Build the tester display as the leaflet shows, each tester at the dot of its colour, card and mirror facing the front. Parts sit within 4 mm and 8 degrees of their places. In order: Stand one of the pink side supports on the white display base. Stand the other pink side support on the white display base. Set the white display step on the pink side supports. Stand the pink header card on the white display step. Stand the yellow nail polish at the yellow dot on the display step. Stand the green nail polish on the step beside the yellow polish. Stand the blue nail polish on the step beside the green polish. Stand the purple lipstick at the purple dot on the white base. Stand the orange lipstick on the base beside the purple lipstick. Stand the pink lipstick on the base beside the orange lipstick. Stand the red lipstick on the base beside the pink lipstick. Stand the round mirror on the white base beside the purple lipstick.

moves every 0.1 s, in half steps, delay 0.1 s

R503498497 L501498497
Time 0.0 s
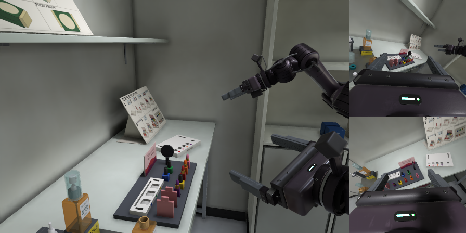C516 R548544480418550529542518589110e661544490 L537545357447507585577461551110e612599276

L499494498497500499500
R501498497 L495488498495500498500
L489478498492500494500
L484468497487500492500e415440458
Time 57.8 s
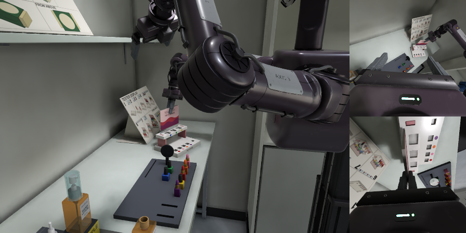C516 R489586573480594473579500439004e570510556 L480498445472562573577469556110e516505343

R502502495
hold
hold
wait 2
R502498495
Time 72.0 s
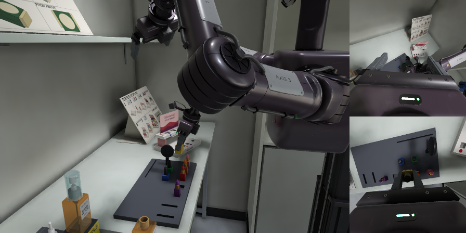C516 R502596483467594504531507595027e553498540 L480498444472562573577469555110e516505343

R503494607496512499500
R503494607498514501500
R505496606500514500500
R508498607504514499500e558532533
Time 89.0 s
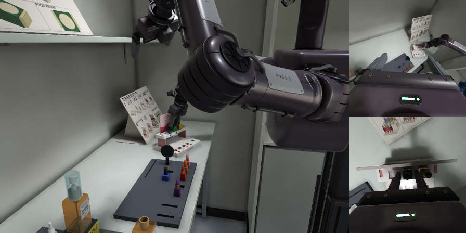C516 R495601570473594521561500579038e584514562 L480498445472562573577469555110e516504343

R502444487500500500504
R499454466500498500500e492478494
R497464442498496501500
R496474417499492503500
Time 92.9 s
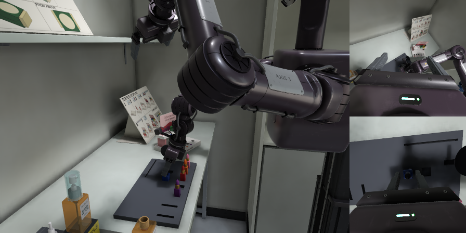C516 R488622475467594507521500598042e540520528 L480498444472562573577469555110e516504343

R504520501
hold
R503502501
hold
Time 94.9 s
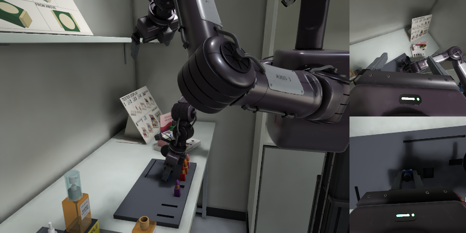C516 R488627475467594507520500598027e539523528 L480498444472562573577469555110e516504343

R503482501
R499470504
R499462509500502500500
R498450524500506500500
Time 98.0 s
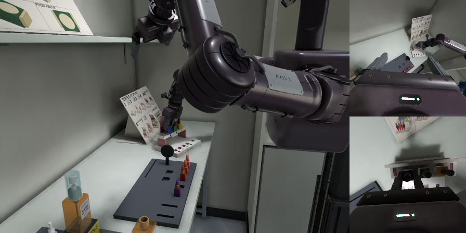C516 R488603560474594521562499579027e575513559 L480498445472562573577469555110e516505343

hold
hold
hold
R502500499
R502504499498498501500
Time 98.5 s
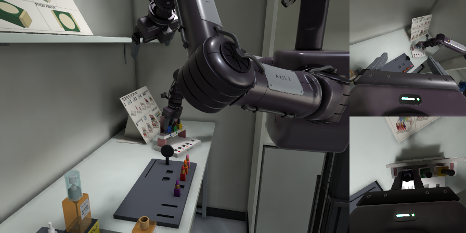C516 R487603560474594521561499579027e575513558 L480498445472562573577469555110e516505343

R501508497
R501508497
R501508497
R503508497
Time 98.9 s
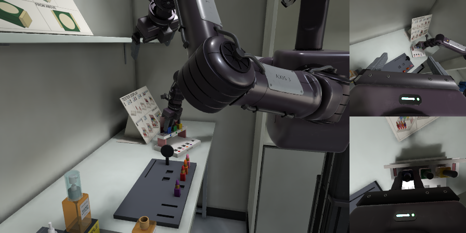C516 R487605560473594520561500579027e575513559 L480498445472562573577469555110e516505343

R504506499
R504506499
R502504499
R501502497
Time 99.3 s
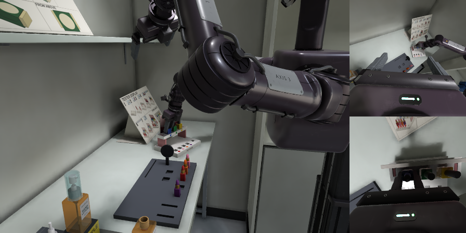C516 R487607560473594520561500579027e575514559 L480498445472562573577469555110e516505343

hold
hold
hold
R502500499500500500511
hold
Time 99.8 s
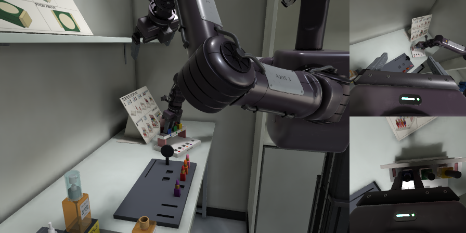C516 R487607560473594520561500579027e574514558 L480498445472562573577469555110e516505343

hold
hold
hold
hold
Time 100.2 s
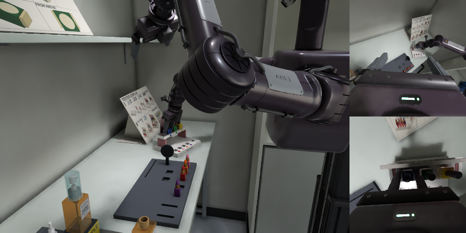C516 R487607560473594520561500579038e574514558 L480498445472562573577469555110e516505343

R503496497
hold
hold
hold
R502488499
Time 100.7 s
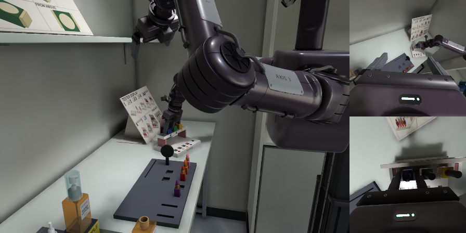C516 R487607560473594520561500579038e574514558 L480498445472562573577469555110e516505343

R502476499
R501460497
R503446497e501476497
R503442497
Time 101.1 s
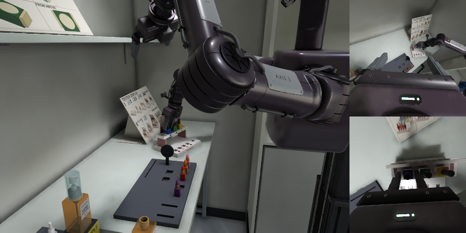C516 R487601560473594520561500579038e575513559 L480498445472562573577469555110e516505343

R502448493
R502462476
R503474454500500500497
R505484428498498501500
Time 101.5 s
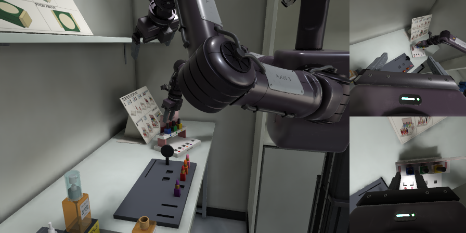C516 R487591557473594520561500579038e577509559 L480498445472562573577469555110e516505343

R506492409496494499500
R507500398492490501500
R507504394488488502500
R506506390487486505500e480498490
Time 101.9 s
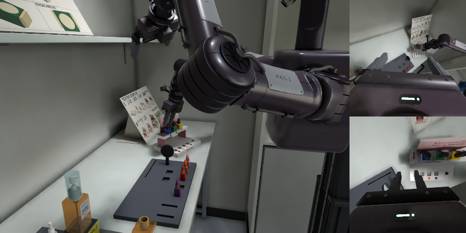C516 R488590537471595515557504582035e574508557 L480498444472562573577469555110e516505343

R506508390485484505500e482498491
R506508390485484505500
R505510392487484505500
R505510392491484503500
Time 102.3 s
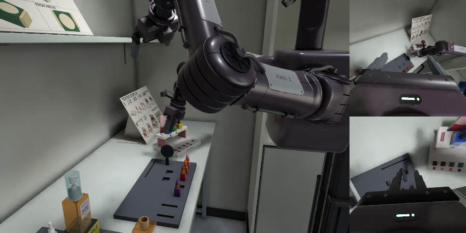C516 R489592513467594501546515587035e570508556 L480498444472562573577469555110e516505343

R507512394494484500500
R510512395497486499500e441496459
R512516396502486495500
R517518399507486491500
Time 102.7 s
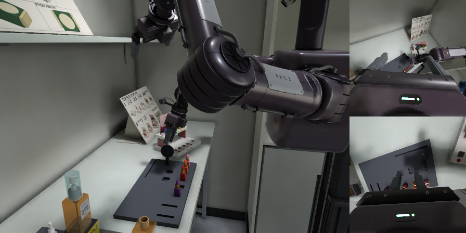C516 R491595490468594494536518592035e560509550 L480498445472562573577469556110e516504343

R521522402511488490500
R523524403512490487500
R526526404512490487500
R527528408511490488500e443508403
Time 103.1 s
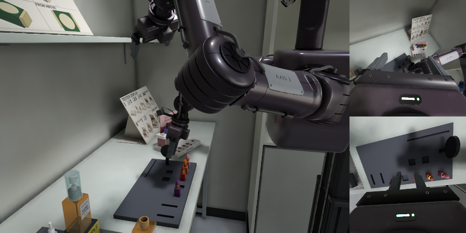C516 R495601468477597500529507595035e544509533 L480498444472562573577469556110e516504343

R525528413507490491500e454508406
R521528427504492494500e467516425
R517526445502494495500
R512522468
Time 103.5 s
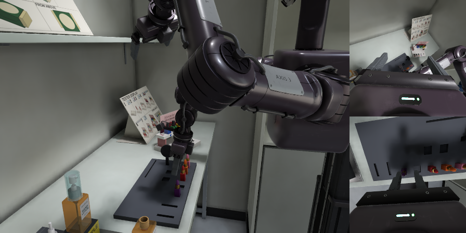C516 R499607450483598504523500597035e533511513 L480498444472562573577469555110e516504343

R507516485
hold
R503500501
hold
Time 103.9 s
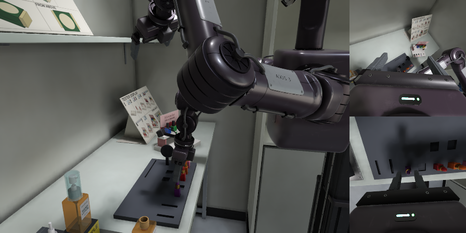C516 R500610446484599504522500598035e532514508 L480498444472562573577469555110e516504343

hold
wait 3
R503500503
hold
hold
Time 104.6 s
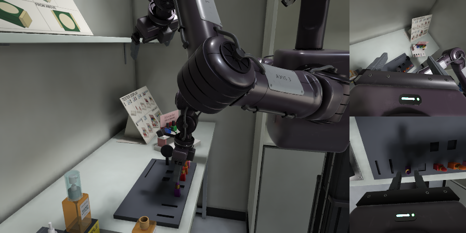C516 R500610446484599504522500598035e532514509 L480498444472562573577469555110e516504343

hold
R503506503500498500500
R503518503501498502500
R501534502
R503548501
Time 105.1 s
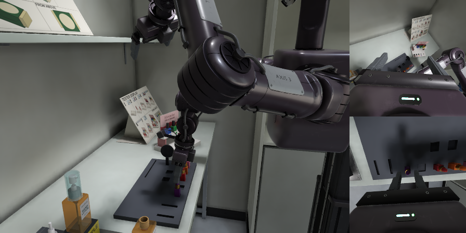C516 R500612447483598504521500598035e532515509 L480498444472562573577469555110e516504343

R503548501
R503540501
R503528501
R503518501
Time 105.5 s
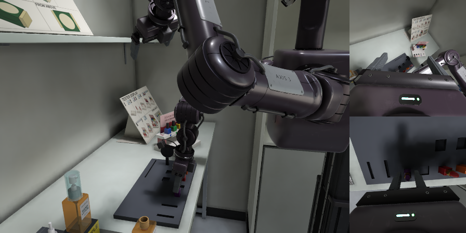C516 R500622447483598504521499598035e531521507 L480498444472562573577469555110e516504343

R503508501
R503502501
hold
R503500501498500501478
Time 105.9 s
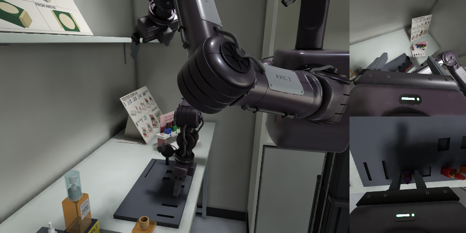C516 R500625447483598504521500598035e531523506 L480498444472562573577469555110e516504343

hold
R503498503500500500500
hold
hold
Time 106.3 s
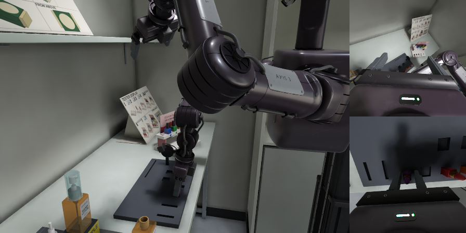C516 R500625447483598504521500598029e531523507 L480498444472562573577469555110e516504343

hold
hold
hold
R503498501500500500493
R503498501500500500504
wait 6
R503490501
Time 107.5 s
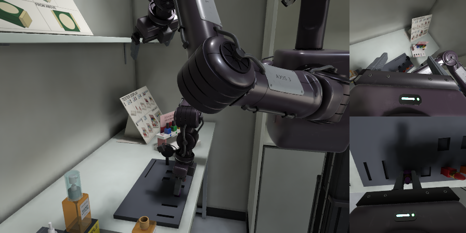C516 R500625447483598504521500598019e531523507 L480498444472562573577469555110e516504343

R503480501
R501468504
R501458510
R504442528499504503500
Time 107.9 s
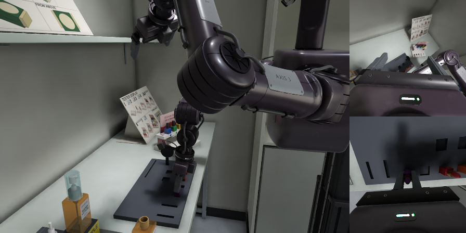C516 R500621447483598504521500598019e531520508 L480498444472562573577469555110e516504343

R506434549499506504500
R509432569499508504500e529452566
R511436585498510507500
R510446596499510509500
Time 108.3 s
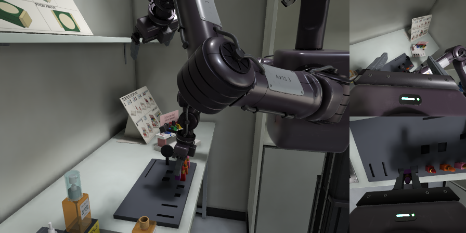C516 R501608457480598504525501597019e535512519 L480498444472562573577469555110e516505343

R510456600500510511500
R511470604498512511500
R514484607497512510500
R515496609498512507500e583504579
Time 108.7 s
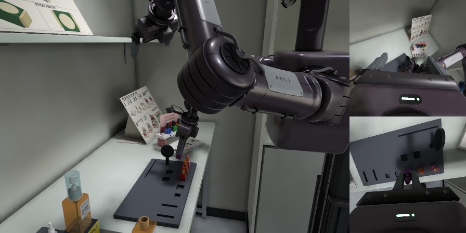C516 R503598478473596504533505594019e549507539 L480498444472562573577469555110e516505343

R515504609498512507500e585506568
R515510609499512503500
R516516607499512498500
R518522606501514496500
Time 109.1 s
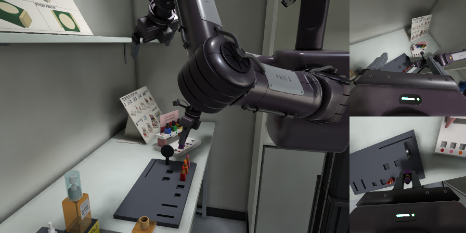C516 R506599502469595505541508591019e569509555 L480498444472562573577469555110e516505343

R518524606500514494500
R518524606500512489500
R518524606500512489500
R517526604502512489500e526508508
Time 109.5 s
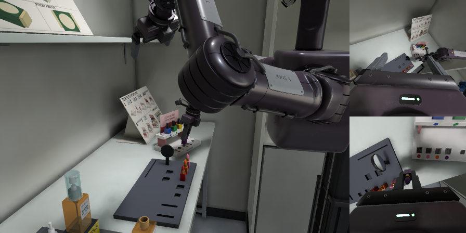C516 R509604526475597507550506587019e584514562 L480498445472562573577469555110e516505343

R517526604502512489500e521502505
R517526602501512491500e511504502
R517528596502510493500
R513528580502506495500
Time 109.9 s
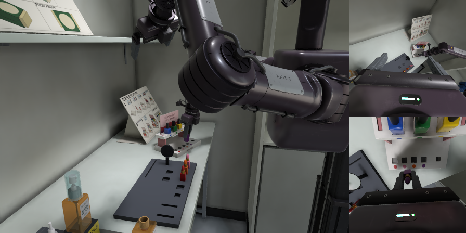C516 R513611549484598510558501582019e590515563 L480498445472562573577469556110e516505343

R510528560501504497500
R506522534502504499500
R502516512
R502508499
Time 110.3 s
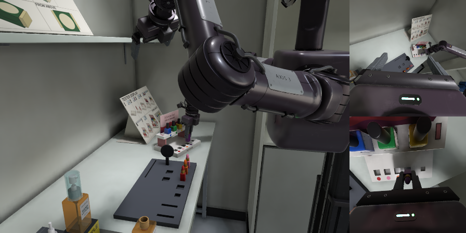C516 R515617563487599511561499579019e591517564 L480498445472562573577469555110e516505343

R501502497
hold
hold
hold
hold
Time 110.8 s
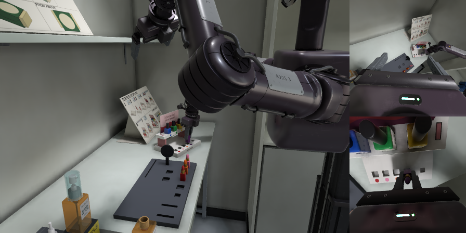C516 R515619564487599511561499579019e591518564 L480498445472562573577469555110e516505343

R501496496
R500496494
hold
hold
R503498497498500501500
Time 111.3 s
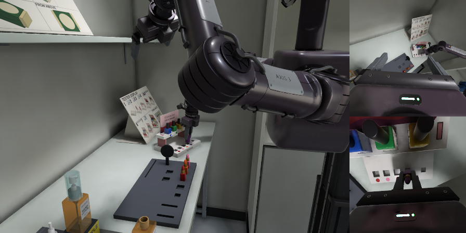C516 R514618563487599511561499579019e590518564 L480498445472562573577469555110e516505343

hold
R502500499
R500502500
R499506498501498502500
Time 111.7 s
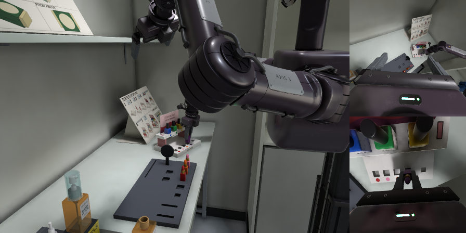C516 R515619563487599510561500579019e591518564 L480498445472562573577469555110e516505343

R501508497
R502508499
R502508499
R501508497
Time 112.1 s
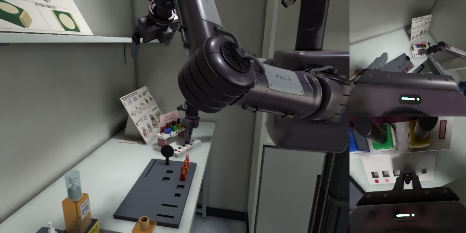C516 R514621563486598510560500580019e590518564 L480498445472562573577469555110e516505343

R501508497
R501508497
R503508497
hold
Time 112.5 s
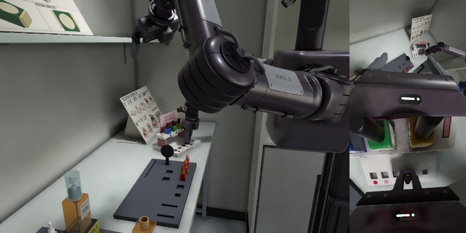C516 R514623563486598510560500580019e589519563 L480498445472562573577469555110e516505343

R504500499
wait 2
R501498497
R501498497500500500510
R501498497500500500507
hold
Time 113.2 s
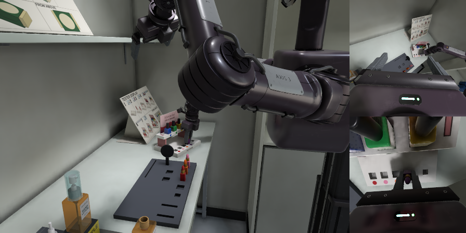C516 R514624563486598510560500580019e589519563 L480498445472562573577469555110e516505343

hold
hold
hold
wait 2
R502488499
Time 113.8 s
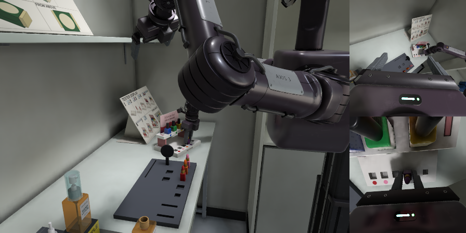C516 R514624563486598510560500580026e589519563 L480498445472562573577469555110e516505343

R502476499
R501460497
R501448496
R501442497
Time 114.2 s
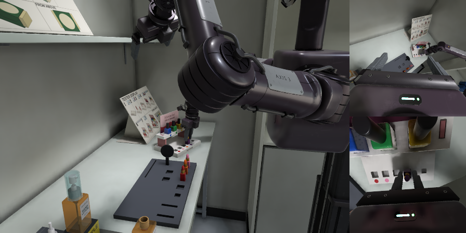C516 R514619563486598510560500580026e591518564 L480498445472562573577469555110e516505343

R501446496
R498456482
R496466463501496502509
R490468440505490507500
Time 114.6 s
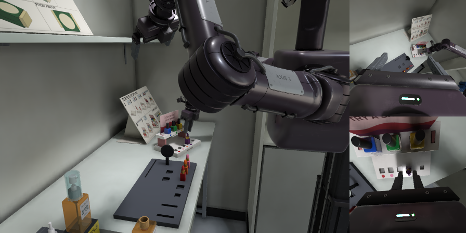C516 R514608562486598510560500580026e594516564 L480498445472562573577469555110e516505343

R487468422507488513500
R485468410510486518500
R487470403511482519500
R490480398510480518500e473486495
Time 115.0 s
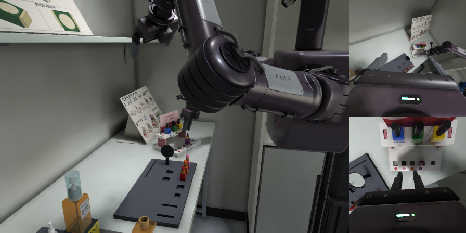C516 R511602546476596514553501585035e594515564 L480498445472562573577469555110e516505343

R493490396509480514500e452484489
R495502396507480508500e440486485
R499512394503480501500e424492478
R502516396499480496500e415490468
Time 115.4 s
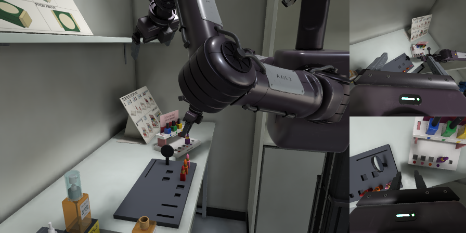C516 R509599524464592516540500592035e585513562 L480498445472562573577469556110e516505343

R502518396497482492500
R500520398497484492500
R500522404498486494500
R502522421499490496500
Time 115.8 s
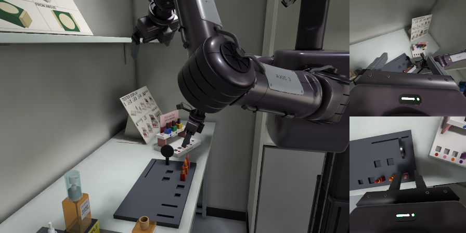C516 R509604501466594510527499596035e566511554 L480498444472562573577469556110e516505343

R502522438499494498500
R499518462498496501500
R500514481
R502508495
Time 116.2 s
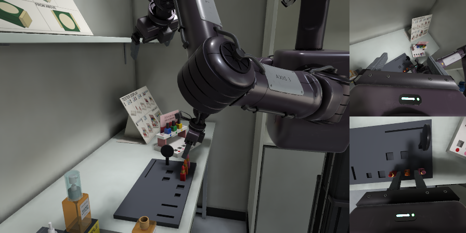C516 R508609487467594508521499598035e554514546 L480498444472562573577469555110e516505343

hold
R503498501
hold
hold
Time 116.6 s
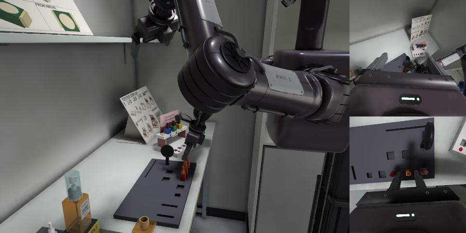C516 R509610487467594507521500598035e554514545 L480498444472562573577469555110e516505343

hold
R503500501
hold
R503500501
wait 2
R503506501501500502500
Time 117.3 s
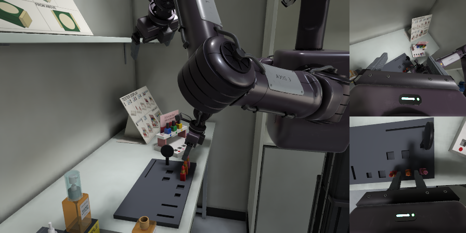C516 R508610487467594507521500598035e554515546 L480498444472562573577469555110e516505343

R503516501
R503534501
R503548501e489522493
R502552499e488524491
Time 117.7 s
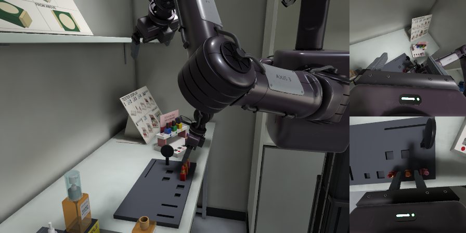C516 R508614487467594507521500598035e554517545 L480498444472562573577469555110e516505343

R500544500e490522495
R502532499
R502520499
R504510501
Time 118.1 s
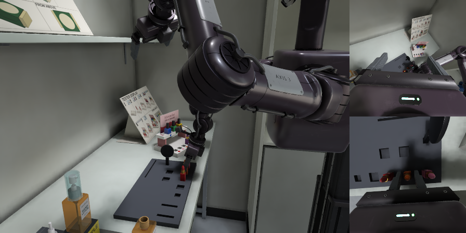C516 R508624487467594507521500598035e552521544 L480498444472562573577469555110e516504343

hold
hold
R502498499500500500478
hold
hold
